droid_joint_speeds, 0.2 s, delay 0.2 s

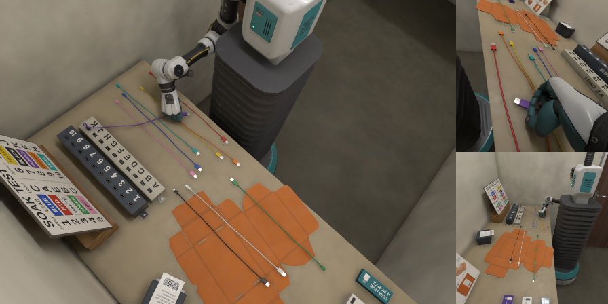R joints -14 8 112 42 -79 -40, 295 -148 817, -18 16 -97, 68 73 0, 0, tips 17 36 106, 19 50 107, 7 44 71, -10 40 63, -21 39 57. Torso joints 458. Base. Camera 755 381 2041, -36 -20 -91, -68 73 11

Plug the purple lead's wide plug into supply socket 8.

[-0.01, 0.04, 0.26, 0.01, -0.18, 0.19, 1.00, -0.005, -0.007, 0.004, -0.005, 0.007, 0.008, 0.000, 0.000, -0.009, 0.000, 0.002, -0.005, 0.000, 0.005, -0.005, 0.000, 0.000, 0.000, 0.00]
